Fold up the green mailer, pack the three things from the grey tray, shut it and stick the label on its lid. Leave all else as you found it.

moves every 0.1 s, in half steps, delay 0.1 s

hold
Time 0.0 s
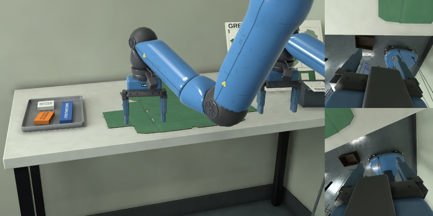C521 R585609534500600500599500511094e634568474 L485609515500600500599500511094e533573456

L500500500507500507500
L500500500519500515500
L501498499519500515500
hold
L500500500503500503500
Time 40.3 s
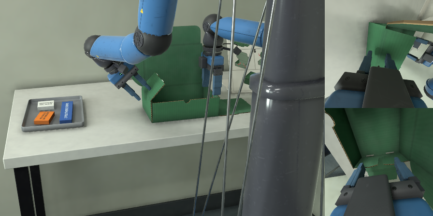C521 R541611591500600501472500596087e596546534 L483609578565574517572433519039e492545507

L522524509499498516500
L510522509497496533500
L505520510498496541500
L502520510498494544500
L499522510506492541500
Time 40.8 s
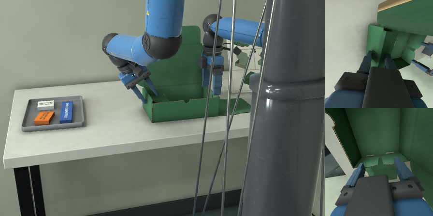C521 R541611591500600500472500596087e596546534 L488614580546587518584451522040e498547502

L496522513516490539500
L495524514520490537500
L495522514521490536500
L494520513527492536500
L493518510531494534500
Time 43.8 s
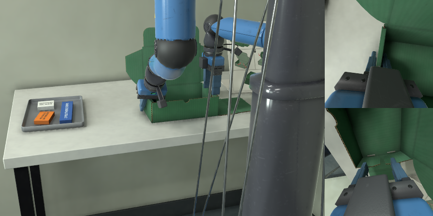C521 R541611591499600501472499596067e596546534 L482625583476583551596512525018e505546481

hold
L493536502499500504510
L493538502499500504505
hold
hold
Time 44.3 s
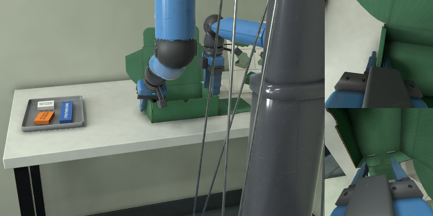C521 R541611591499600501472499596067e596546534 L482625583477583550596512525018e505547481

L492536503
L493534505
hold
hold
hold
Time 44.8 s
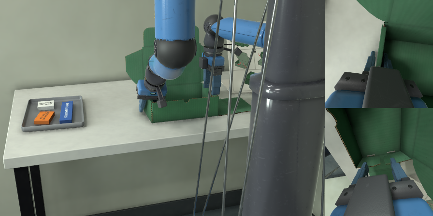C521 R541611591499600501472499596066e596546534 L482626582476585548596513524023e505547482

hold
R507510501514506505484 L493528507507498498477
R513486504524516509500 L495524509508498494500
R523480507518538513500 L496518510511498491500
R529482513507560520500 L495514512512498490500
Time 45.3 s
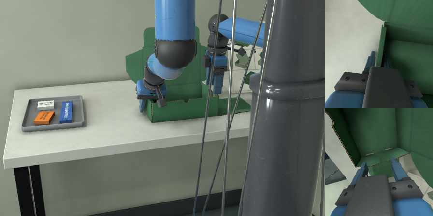C521 R543609591497599510478490597069e600547529 L482626582479585548596510525023e505547481

R533488517500570521500 L496512513509498490500
R533490517498570520500 L496510510508500491500
R538496518494570516500
R543502518491570513500 L496510507
R549514520486570506500
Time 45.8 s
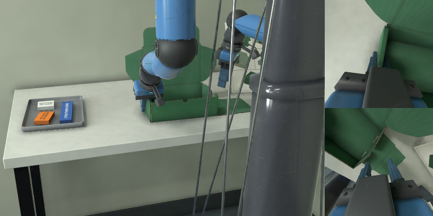C521 R554605595487598515547493588050e607547521 L482625584487585550597500526013e506547481

R555524523480570501500
R558530526477570498500
R558530526476566497500
R548526522479556497500
R536522517486544498500
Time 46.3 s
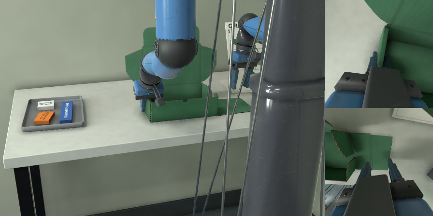C521 R569612601492600502591506541050e605547526 L482625584486585550597500526013e506547481

R520512510493524499500
R507504504497508500500
hold
hold
hold
hold
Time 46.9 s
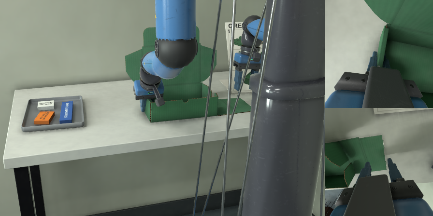C521 R573614603493600498596508526050e605547529 L482625584486585550597500526013e506547481

R500530503
R500558503499502499500
R500564503
R499558501
R497540500
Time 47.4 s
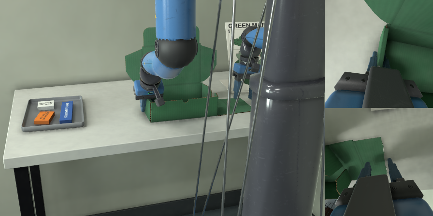C521 R573623603493600498597507525050e604547531 L482625584486585550597500526013e506547481

R496522499
R493510499
R489510498
R484508496
R480506495
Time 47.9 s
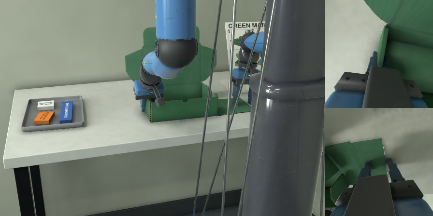C521 R573628603495600499597505525051e603547533 L482625584486585550597501526013e506547482

R483494495499500504500
R487478496500500503500
R486470498500500497500
R481470497502500491500
R479472497502500489500
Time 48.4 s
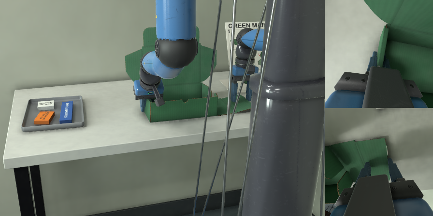C521 R570624602498600500597502525051e603547531 L482625584486585550597501525013e506547481

R476474494501500487500
R473478494502500489500
R474484493501500490500
R480492495501500496500
hold
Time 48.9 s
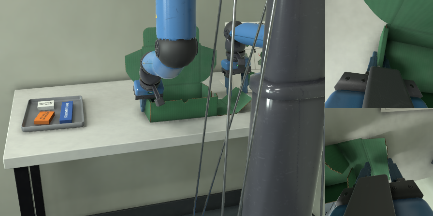C521 R566617601511599503596488524051e601546532 L482625584486585550597501525013e506547482

hold
hold
R514510502495500517500
R534520507491500530500
R537542510490500534500
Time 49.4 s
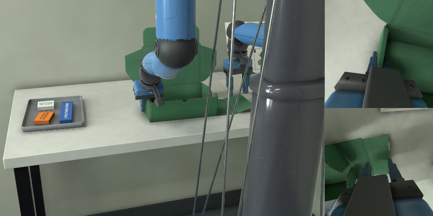C521 R569618601504600501597496525050e602547531 L482625584486585551597500525013e506547481

R523558507491500530500
R501544501495500517500
R483516498499500507500
R479484497500500506500
R483462495499500507500
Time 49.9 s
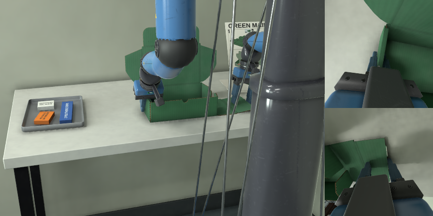C521 R571627602486599496596515524051e604547532 L482625584486585550597501525013e506547481

R476454494496500516500
R469456493493500526500
R463466490490500532500
R458480489490500534500
R454496488490500537500
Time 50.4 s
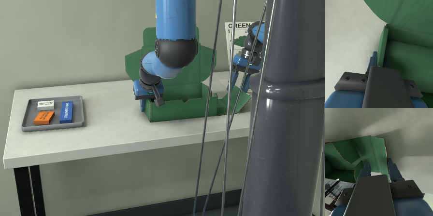C521 R564616600467594492591534523050e605547530 L482625584486585551597501525013e506547482

R454502491492500536500
R461482492494500522500
R460460490496500510500
R457446491
R453450489
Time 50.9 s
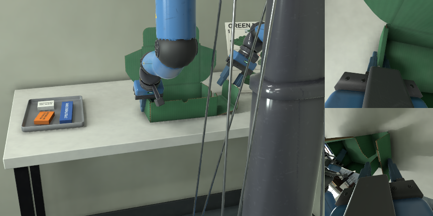C521 R554609598449585487582553521050e605547530 L482625584486585550597501525013e506547481

R446458488
R440468486
R434482486
R441486487500500500500
R479470497503500494500
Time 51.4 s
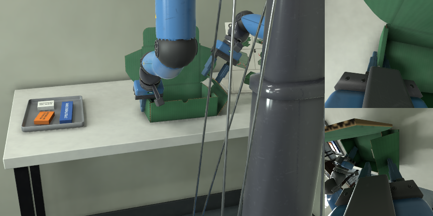C521 R538600593449585487582553521050e604547529 L482625584486585551597501525013e506547481

R523456507504500487500
R560464517504500484500
R582480523502500486500
R586492524502500486500
R576498521501500487500
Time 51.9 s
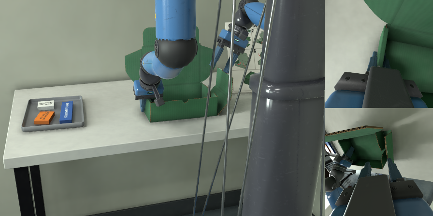C521 R550592597459591490588542522050e604547529 L482625584486585551597501525013e506547481

R546500512501500493500
R516502506
R503502503
hold
hold
hold
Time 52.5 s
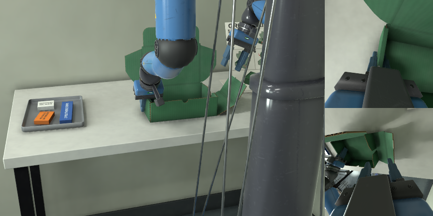C521 R558592598463593491590538523050e605547529 L482625584486585551597501525013e506547481

hold
R500500503
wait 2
R533512511513496501490
R566524523526494505500
R585538526530494509500
R588552526526494510500
R556576513495502514500
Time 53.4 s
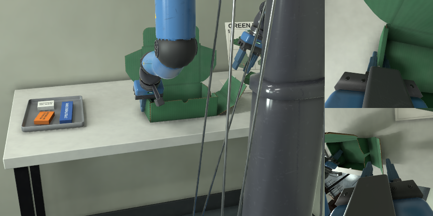C521 R570596602460592503587537532040e607547522 L482625584486585551597501525013e506547481

R510592498466510520500
R467574492464506519500
R441540487477500517500
R434508483485496516500
R435486482491498516500
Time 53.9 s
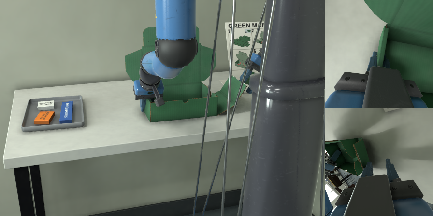C521 R571615602445583489580556521040e607547531 L482625584486585551597501525013e506547481

R433478482494498516500
R434474486495500514500
R434478486498500509500
R434484486
R433496485
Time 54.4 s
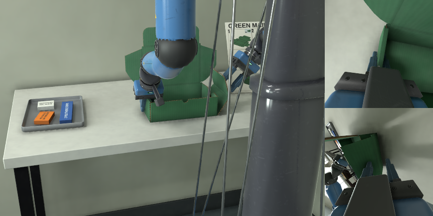C521 R553609597436575484572566518040e606547531 L482625584486585551597501525013e506547482

R436506484499500501500
R449518488499500504500
R463526493501500501500
R477524498508502485500
R489518503514504470500
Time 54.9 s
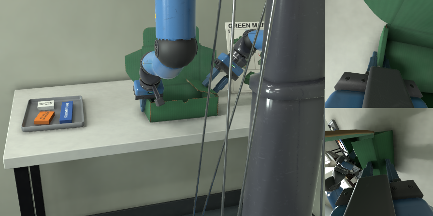C521 R538611593434574484571568518040e604547531 L482625584486585551597501525013e506547482

R493518505515506463500
R493520507518506462500
R493522510524508468500
R495524512531510475500
R496526513534510477500
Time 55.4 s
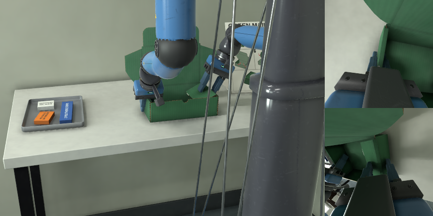C521 R536615594460591500589539523040e603547529 L482625584486585550597501526013e506547482

R495524514536510479500
R498522514540508483500
R499520513543506485500
R501516511542504490500
R502512510536504490500
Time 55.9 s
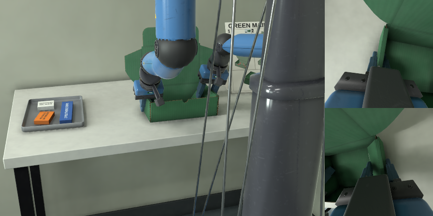C521 R536620597478591536596514525040e605547523 L482625584486585551597500526013e506547482

R502506507521502495500
R500502503507500498500
hold
hold
R510504507501500493475
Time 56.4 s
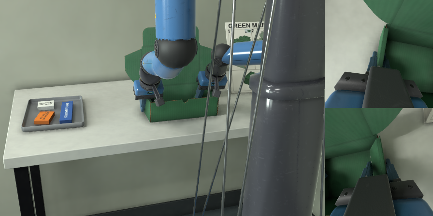C521 R536622598482584552597505525040e607547522 L482625584486585551597500526013e506547481

R520504510504500484500
R519504509505502480500
R513504506506502478500
R512506505503500481500
R516508504502500486500
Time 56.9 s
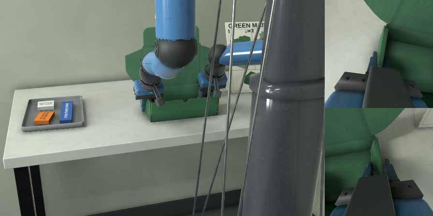C521 R538622599492583555597493525031e604547524 L483625584487585551597500526013e506547482

R513510501502502486500
R507512501
R504518501
R504524501500502492495
R504530501
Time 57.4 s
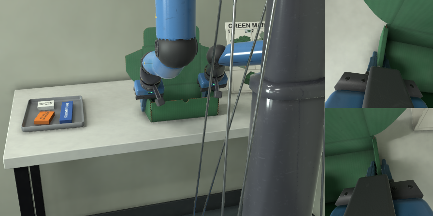C521 R540622600495583556596489525019e604547524 L482625584487585551597500526013e506547482

R504534501
R503534500
R503534500
R503534500
R504536501
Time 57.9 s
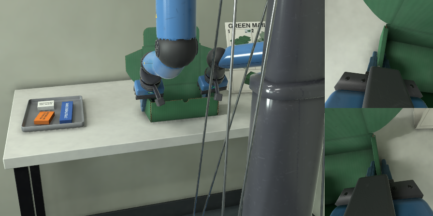C521 R540624600495583556596489526018e603547524 L482625584486585551597500526013e506547482

R504534501501502493500
hold
hold
R503528503505502494527 L497508500506498500532
R503524503 L497504500
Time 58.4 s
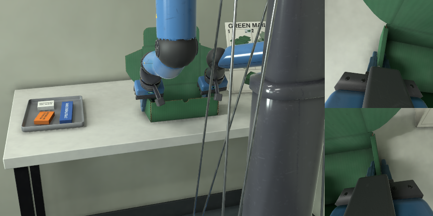C521 R540625599495584554596489526017e603547525 L482625584486585551597500526013e506547482

R501518501503502497500 L497502500504500504500
R500508503503502500500 L496498499503500508500
R499498504506502505500 L494496500503500511500
R499484501503500508500 L499490499500500508500
R498456490491500510500 L508462491494500497500
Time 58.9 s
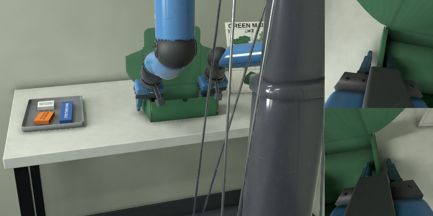C521 R540624599493585553596492526044e604547524 L482625584482584550596505526045e506547481

R500426479479502511500 L515428484487500485500
R504402471471500508500 L509406478478500477500
R514392467466494507500 L492400479472500477500
R533392470475482504500 L451418491479502484500
R553398472486468501500 L413444507488502492500
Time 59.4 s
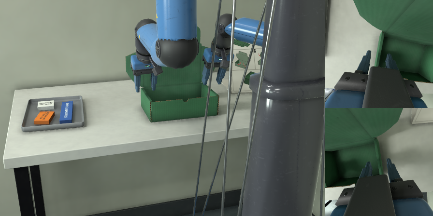C521 R542601593485593532596506529044e609547520 L481603579495593535597496526045e507547481

R567404472494460500500 L392462518494500497500
R571408473499460501500 L388470519
R564422477501464501500 L402476516500500503500
R549440482501472501500 L426482513
R526466489500484500500 L458492508
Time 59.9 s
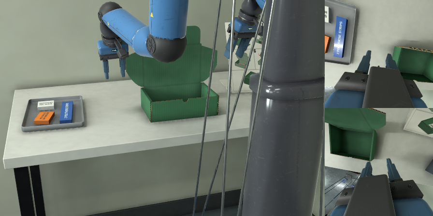C521 R559577586474594522581508559044e615546510 L454594583497595532597495525045e501547497

R508488497501494499500
hold
R500502500500500500500
hold
R501500499
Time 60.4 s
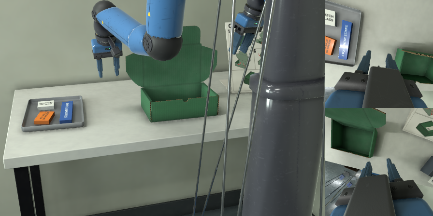C521 R561574585474594522578507562044e615546508 L451593584496595532597495525045e498547500

L500498497
R503498497 L503498494
L504498496
hold
hold
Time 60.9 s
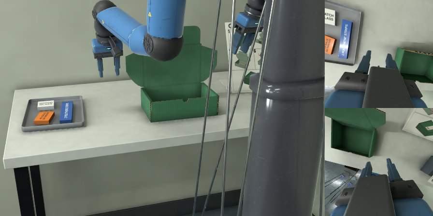C521 R562574585474594522578507562044e616546507 L452593583496595532597495525045e499547499

hold
R499506499 L500504500
R499518499e500518500 L500516500e500518500
R500532500e499536501 L500534500e500536500
R500544500e500544500 L500546500e500544500
R500552500e503542497 L499552501e500542500
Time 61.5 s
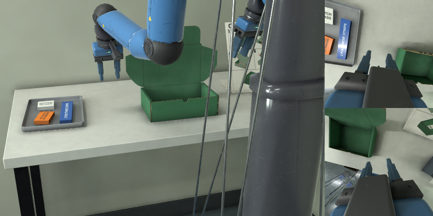C521 R562578585474594522578507562044e616550507 L452597583496595532597495525045e499551499

R500550500e501540499 L500550500e500542500
R500542500e500540500 L500542500e500540500
R500538500e500540500 L500536500e500540500
R501538499e500540500 L500538500e500540500
R500536500e499540501 L501536499e500540500
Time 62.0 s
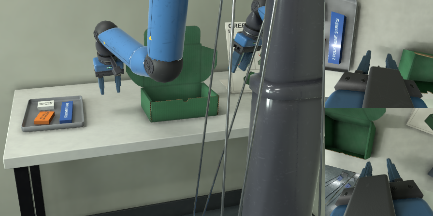C521 R562591585474594522578507562044e616561507 L451610583496595532597495525045e499562499

R500526500e497540506 L501526499e500540500
L500510500
hold
hold
hold
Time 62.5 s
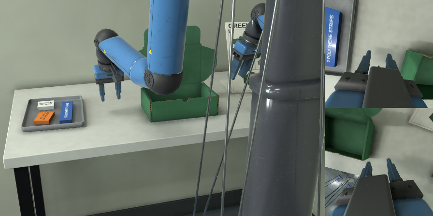C521 R562596585474594522578507562044e616568507 L452615583496595532597495525045e499569499

hold
L469500504499500501529
L437500510
L413498512500500503500
L399498516
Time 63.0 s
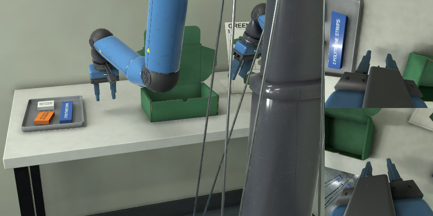C521 R562596585474594522578507562044e616568507 L445615584496595532597496525045e496569503

L393496516500498503500
L392496515500498503500
L392496515502500504500
L393496516502500504500
L393496516
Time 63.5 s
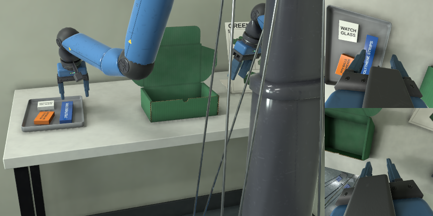C521 R562596585474594522578507562044e616568507 L419615588494594532597497526074e478563515

L396496516499498504500
L416496512
L438498508500500503500
L466498504
hold
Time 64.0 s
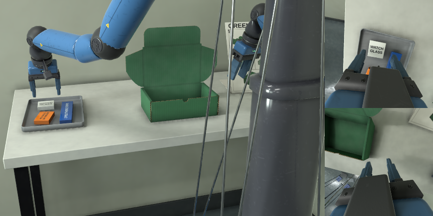C521 R562596585474594522578507562044e616568507 L391614592492594532597500526074e460552525

hold
hold
L500512506500500500494
L502524510
L502530510500502500500
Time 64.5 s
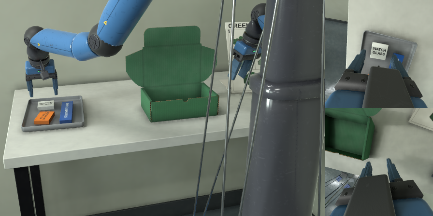C521 R562596585474594522578507562044e616568507 L390615593491594533597500526074e459550526

L502530510
L502526507
L501526501
L501526499
L500524500
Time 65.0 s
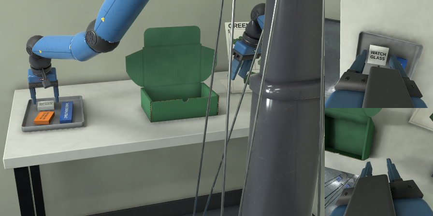C521 R562596585474594522578507562044e616568507 L390623595491594533597500525068e457548528

L500514500
L500504500
hold
hold
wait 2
L500500500500500500460
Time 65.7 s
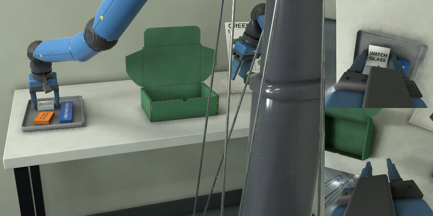C521 R562596585474594522578507562044e616568507 L390626595491594533597500525068e456547529

L500500500500502500460
L500500500500502500460
hold
hold
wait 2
L500498500500500500460
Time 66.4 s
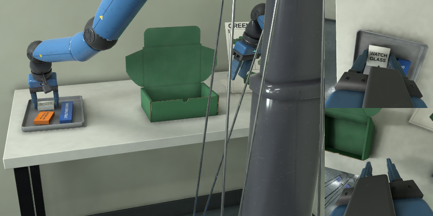C521 R562596585474594522578507562044e616568507 L390626595492594533597500524057e456547529

L500498500500500500490
L500500500500500500490
L501500499500500500490
hold
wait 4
L500466500
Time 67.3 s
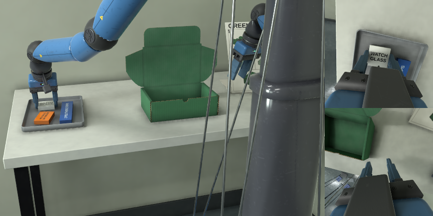C521 R562596585474594522578507562044e616568507 L390626595492594533597500524057e456547529

L507436501
L538434497
L573450494
L602468493500498500500
L614482491
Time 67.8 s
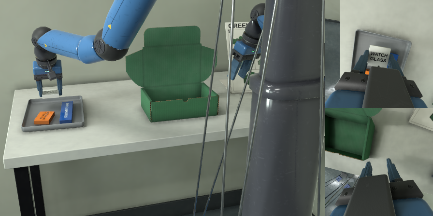C521 R562596585474594522578507562044e616568507 L398614594491594533597500524057e465555524

L620490488
L618490486
L618490481
L618490475
L616490471
